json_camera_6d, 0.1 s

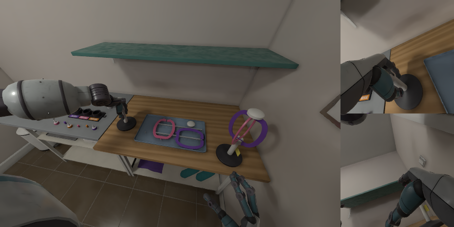R 180 271 407, -47 -64 61, 52 -76 -40, 119, tips 21 -14 152, 30 130 154, 6 130 154. L -314 8 757, 1 76 65, 11 65 -76, 32, tips 22 -32 153, 34 -84 154, 9 -84 155. Base. Head 24 41. Camera 597, 0 -75 -66
{"right": {"position": [0.180, 0.271, 0.407], "rotation": [-0.716, -0.125, -0.687, 0.517, -0.756, -0.401], "gripper": 0.119, "thumb": [0.021, -0.014, 0.152], "index": [0.030, 0.130, 0.154], "middle": [0.006, 0.130, 0.154]}, "left": {"position": [-0.314, 0.008, 0.757], "rotation": [0.994, -0.076, 0.073, 0.105, 0.645, -0.757], "gripper": 0.032, "thumb": [0.022, -0.032, 0.153], "index": [0.034, -0.084, 0.154], "middle": [0.009, -0.084, 0.155]}, "base": [0.000, 0.000, 0.000], "head": [0.420, 0.719]}

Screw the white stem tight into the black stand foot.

{"right": {"position": [0.180, 0.271, 0.407], "rotation": [-0.716, -0.125, -0.687, 0.517, -0.757, -0.400], "gripper": 0.119, "thumb": [0.021, -0.013, 0.152], "index": [0.030, 0.130, 0.154], "middle": [0.006, 0.130, 0.154]}, "left": {"position": [-0.314, 0.008, 0.758], "rotation": [0.841, -0.352, 0.410, 0.541, 0.551, -0.636], "gripper": 0.032, "thumb": [0.022, -0.032, 0.153], "index": [0.034, -0.084, 0.154], "middle": [0.009, -0.084, 0.155]}, "base": [0.000, 0.000, 0.000], "head": [0.419, 0.719]}
